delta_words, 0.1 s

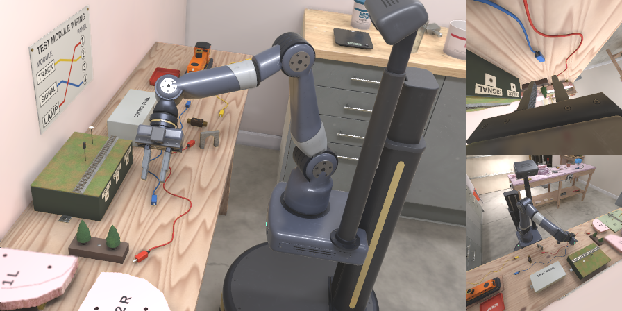R -126 698 960, -7 68 -73, 99 -1 -10, 33. Base. Camera 771, 5 54 84, 100 -10 0

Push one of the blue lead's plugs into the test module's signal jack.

R down 3 tipaway 0 B500500500
